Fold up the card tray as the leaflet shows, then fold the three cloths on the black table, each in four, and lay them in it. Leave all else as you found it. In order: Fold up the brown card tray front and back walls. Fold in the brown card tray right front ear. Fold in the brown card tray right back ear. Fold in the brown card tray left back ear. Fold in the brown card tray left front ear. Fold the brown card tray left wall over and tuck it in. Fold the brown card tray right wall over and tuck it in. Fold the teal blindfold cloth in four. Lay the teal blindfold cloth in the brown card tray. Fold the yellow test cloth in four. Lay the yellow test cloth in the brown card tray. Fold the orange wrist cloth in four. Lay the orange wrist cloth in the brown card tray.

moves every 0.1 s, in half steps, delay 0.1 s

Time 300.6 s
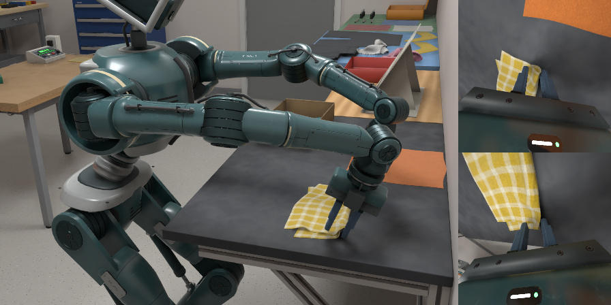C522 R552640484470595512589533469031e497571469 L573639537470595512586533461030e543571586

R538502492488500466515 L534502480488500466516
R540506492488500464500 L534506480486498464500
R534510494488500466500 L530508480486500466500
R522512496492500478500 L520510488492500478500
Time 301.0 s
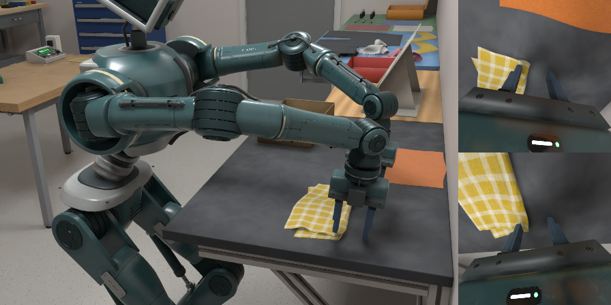C522 R560641482494600502594507467050e494566464 L579640533494600503591507459051e543564591

L508508496
R498492500 L498492500
R490470504 L490470502
R478452514 L476450504
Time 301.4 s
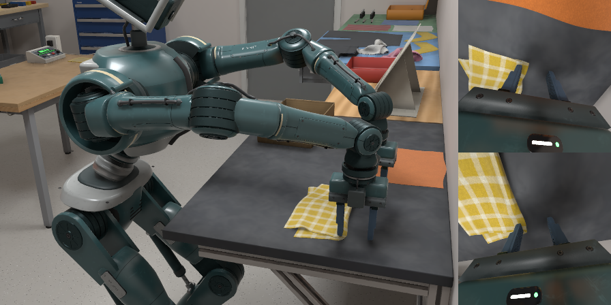C522 R561640482500600500594500467050e493565463 L581639532500600500591500459051e543563593

R466446522e478450488 L460446508
R450456530e472450484 L442456513e490446534
R442468535 L432470513e490452532
R460486522 L454486508e494474520
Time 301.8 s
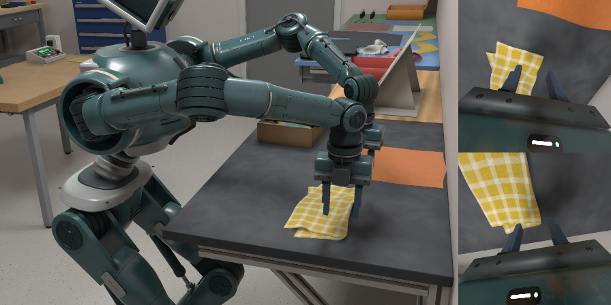C522 R553630488500600500594500467050e488555460 L571629534501600500591500459051e542553598

Le498492506
hold
R500502500 L502500500
R496504504 L496504500
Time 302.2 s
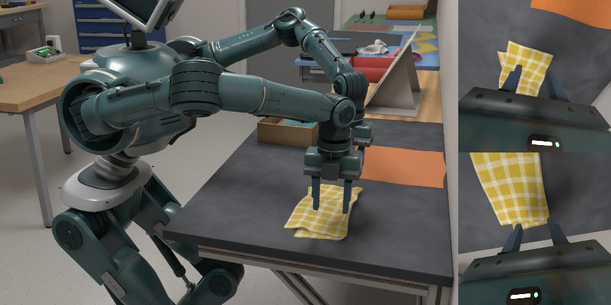C522 R550629489500600500594500467050e485553458 L567628534500600500591500459051e541550601

R480524520 L480524500
R464546532 L464546502
R464552528 L466552504
R476546516 L478548504e502508498
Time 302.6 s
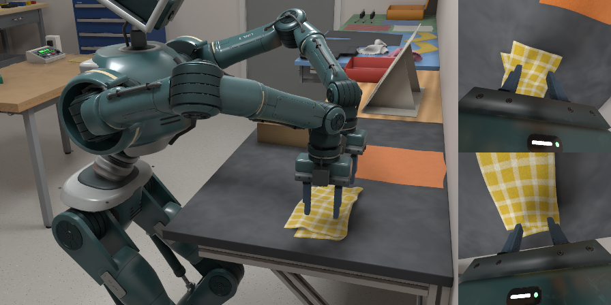C522 R545636494500600500594500467050e485553458 L562635535500600501591500459051e542551601

R488536506 L490536504
R496524502 L496522502
R500514500 L498514500
R500510500 L498510500
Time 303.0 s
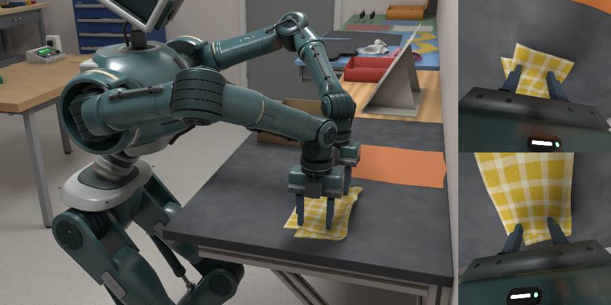C522 R543642495500600500594500467050e486556457 L560641535500600500591500459051e542553600

L500506500
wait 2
R500506498500498500500 L498506500
R502506496500496500500 L496506500498496500500
R504506494500494500500 L494506498498492500500
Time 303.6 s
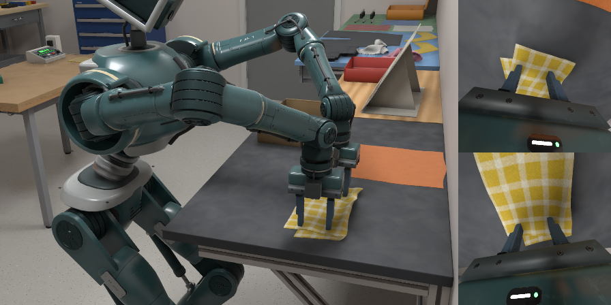C522 R543642495500600500595500467050e486556457 L560642535500600500591500459051e543553600

R504506492500492500500 L492506498500490502500
R506506488500490500500 L490506496500490502500
R506506486500488500500 L488506496500490500500
R508506488500488500500 L488506496500488500500
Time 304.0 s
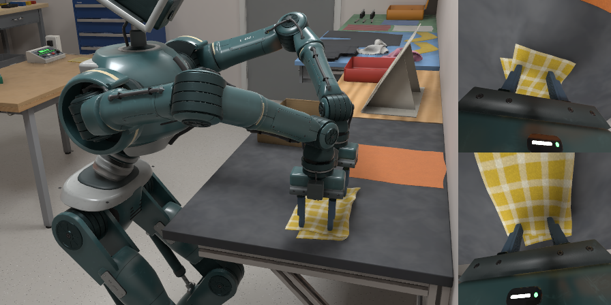C522 R544642494500600500596500473050e486557457 L559642535500600500594500465051e542553600

R508506488500488500500 L488506496500488500500
R508506488500488500500 L488506496500488500500
R508506488500488500500 L488506494500488500500
R508506490500488500500 L490506494500490500500
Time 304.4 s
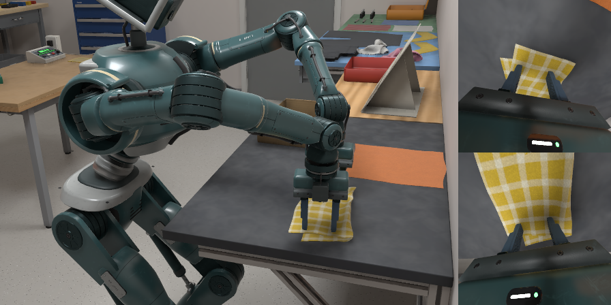C522 R545642492500600500598500481050e486558456 L557642534500600500596500473050e542552599

R506506492498492500500 L492506496500492500500
R502506494498496500500 L494506498
hold
hold
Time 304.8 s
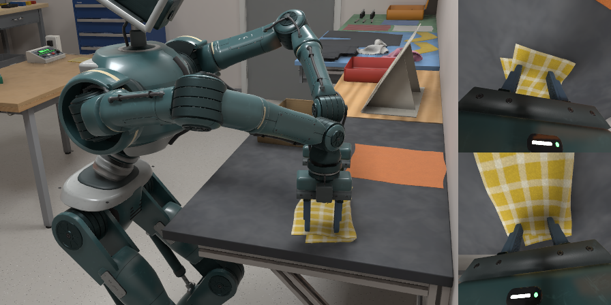C522 R546642491500600500599500487050e486559456 L555642533500600500598500479050e542551598

R500498496500496500497 L500496500500500502497
R500488498500492500500 L500486500
R500480500500490500500 L500478500
R500478502500488500500 L500476502
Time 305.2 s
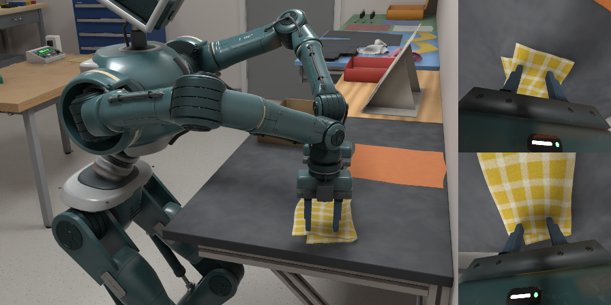C522 R546641491500600500600500491047e486558456 L555640533499600500598500479047e542551599

R496486502500478500500 L500486504
R490494504500468500500 L500494506
R488498504500462500500 L500498508
R488500504500460500500 L502498510500502500500
